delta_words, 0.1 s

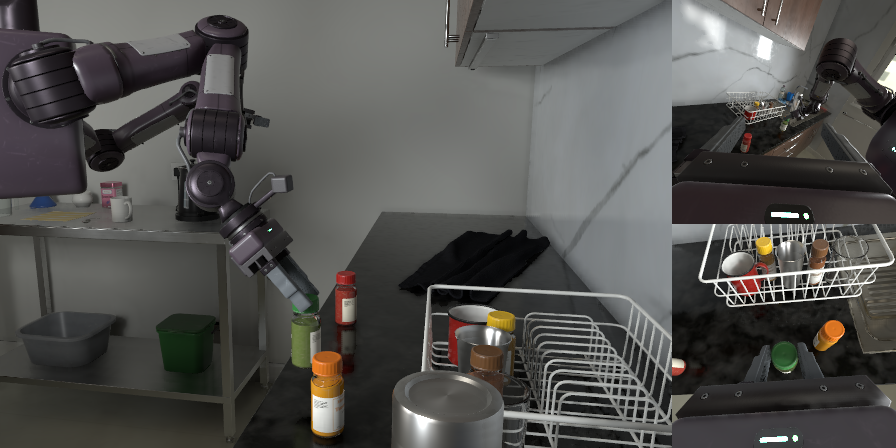R -44 253 768, 65 76 -11, -17 0 -99, 38. L -218 -5 1307, 46 7 -88, -85 -24 -47, 110. Camera 404, 0 19 98, 100 0 0

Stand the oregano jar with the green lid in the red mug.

R right 31 up 40 away 7 ccw 2 close 18 L right 0 tipaway 0
